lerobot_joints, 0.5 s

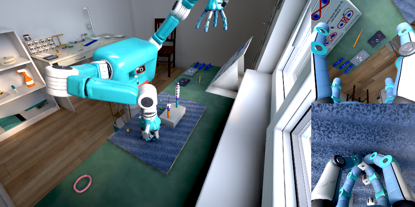R joints 112 82 -104 101 -72 75 54, 497 -371 21, 0 1 -100, -95 30 0, 10, tips 0 -12 123, 12 0 123, 0 12 123, -11 0 123. L joints 149 35 -117 35 -37 115 -62, 522 163 368, 0 0 -100, 0 -100 0, 126, tips 0 73 123, 73 0 123, 0 -73 123, -73 0 123. Torso joints 202. Base. Camera 767 -691 514, -48 64 -60, 82 57 -5
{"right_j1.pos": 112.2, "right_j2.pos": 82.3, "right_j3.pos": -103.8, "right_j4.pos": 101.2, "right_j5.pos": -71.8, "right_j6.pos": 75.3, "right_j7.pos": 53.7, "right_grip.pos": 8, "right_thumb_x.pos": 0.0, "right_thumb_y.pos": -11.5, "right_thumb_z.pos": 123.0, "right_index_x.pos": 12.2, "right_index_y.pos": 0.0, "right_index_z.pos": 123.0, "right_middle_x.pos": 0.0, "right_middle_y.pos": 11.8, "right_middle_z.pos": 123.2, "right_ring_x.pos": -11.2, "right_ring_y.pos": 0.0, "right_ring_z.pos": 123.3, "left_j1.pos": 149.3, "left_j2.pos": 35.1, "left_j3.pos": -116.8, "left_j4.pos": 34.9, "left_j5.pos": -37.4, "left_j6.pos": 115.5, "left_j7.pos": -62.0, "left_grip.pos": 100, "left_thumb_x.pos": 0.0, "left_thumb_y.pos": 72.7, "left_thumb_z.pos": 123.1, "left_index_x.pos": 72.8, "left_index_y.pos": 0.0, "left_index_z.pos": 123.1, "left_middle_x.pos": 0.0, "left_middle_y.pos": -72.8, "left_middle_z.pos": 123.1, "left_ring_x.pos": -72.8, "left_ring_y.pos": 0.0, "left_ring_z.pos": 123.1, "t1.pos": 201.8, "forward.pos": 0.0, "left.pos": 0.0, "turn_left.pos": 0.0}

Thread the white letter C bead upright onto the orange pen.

{"right_j1.pos": 113.6, "right_j2.pos": 82.8, "right_j3.pos": -102.8, "right_j4.pos": 100.9, "right_j5.pos": -70.9, "right_j6.pos": 77.6, "right_j7.pos": 53.0, "right_grip.pos": 0, "right_thumb_x.pos": 0.0, "right_thumb_y.pos": -3.8, "right_thumb_z.pos": 118.3, "right_index_x.pos": 1.0, "right_index_y.pos": 0.0, "right_index_z.pos": 116.8, "right_middle_x.pos": 0.0, "right_middle_y.pos": -0.3, "right_middle_z.pos": 116.5, "right_ring_x.pos": 1.0, "right_ring_y.pos": 0.0, "right_ring_z.pos": 116.6, "left_j1.pos": 149.4, "left_j2.pos": 35.2, "left_j3.pos": -116.8, "left_j4.pos": 35.1, "left_j5.pos": -37.4, "left_j6.pos": 115.4, "left_j7.pos": -62.0, "left_grip.pos": 100, "left_thumb_x.pos": 0.0, "left_thumb_y.pos": 72.7, "left_thumb_z.pos": 123.1, "left_index_x.pos": 72.8, "left_index_y.pos": 0.0, "left_index_z.pos": 123.1, "left_middle_x.pos": 0.0, "left_middle_y.pos": -72.8, "left_middle_z.pos": 123.1, "left_ring_x.pos": -72.8, "left_ring_y.pos": 0.0, "left_ring_z.pos": 123.1, "t1.pos": 201.8, "forward.pos": 0.0, "left.pos": 0.0, "turn_left.pos": 0.0}
